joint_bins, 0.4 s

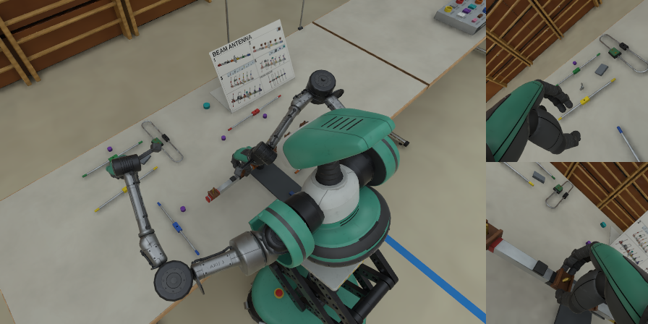R joints 121 16 -97 123 66 -91 108, 415 62 111, -1 -1 -100, 100 0 -1, 27, tips 15 26 124, 23 68 125, 6 68 125, -10 43 56, -22 42 51. L joints 126 79 -89 97 85 -74 20, 575 411 237, 0 -1 -100, -100 -1 0, 40, tips 15 -19 124, 23 -74 125, 6 -75 125, -10 -40 66, -22 -40 59. Torso joints 131. Base. Camera -137 523 1157, 45 -38 -81, -66 -75 -2

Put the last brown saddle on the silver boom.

127 128 128 128 127 128 128 83 127 117 130 129 135 129 128 135 130 128 128 128 128 128 128 128 128 128 128 128 128 128 106 128 128 128 128 128 128 128 128 128 128 128 128 128 128 128 128 128 128 128
